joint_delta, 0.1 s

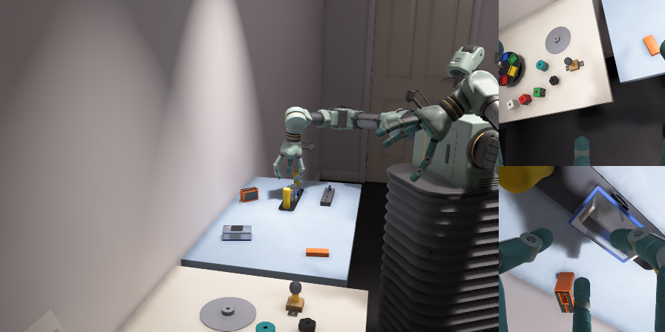R joints 71 72 -65 105 -141 119 102, 450 -462 898, 9 -9 -99, 37 93 -5, 59, tips 0 -38 147, 32 19 146, -32 19 146. L joints 99 64 -45 140 -129 117 -72, 412 245 1177, 74 -23 -63, -31 -95 -2, 142, tips 0 82 147, 71 -41 147, -71 -41 147. Torso joints 305. Base. Camera 1034 1256 1483, -23 -93 -29, -97 24 -1

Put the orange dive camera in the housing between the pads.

R478508514556450410517502t500499500i501501500m499501500 B500500500
